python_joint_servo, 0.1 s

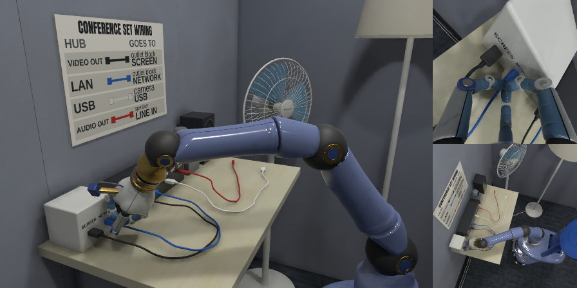R joints -33 30 0 64 -24 58 108, 647 279 40, 58 -3 -81, 30 -92 25, 1, tips 0 -8 134, 6 4 130, -7 7 134. Torso joints 219. Base. Camera 155 792 441, 40 -87 -30, -91 -42 0
arm.servo_j([-0.571, 0.525, 0.007, 1.123, -0.420, 1.007, 1.890])
arm.gripper.move(0.001)
arm.move_thumb(0.000, -0.008, 0.134)
arm.move_index(0.006, 0.004, 0.130)
arm.move_middle(-0.007, 0.007, 0.134)
torso.move(0.219)
base.move(0.000, 0.000, 0.000)

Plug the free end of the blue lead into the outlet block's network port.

arm.servo_j([-0.572, 0.522, 0.007, 1.127, -0.420, 1.008, 1.890])
arm.gripper.move(0.010)
arm.move_thumb(0.000, -0.015, 0.133)
arm.move_index(0.013, 0.008, 0.132)
arm.move_middle(-0.013, 0.007, 0.132)
